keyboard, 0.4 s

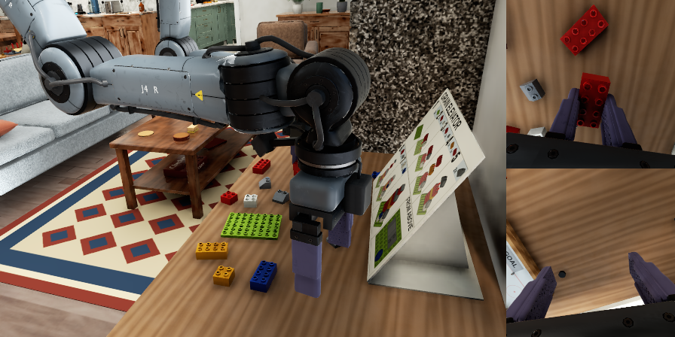R 71 308 407, 0 100 0, 50 0 86, 94. L 110 435 995, 0 100 0, 87 0 -49, 30. Base. Camera 1266, -2 41 91, 100 5 0

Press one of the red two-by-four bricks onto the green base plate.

L> a67 f1 s76 e36 x30
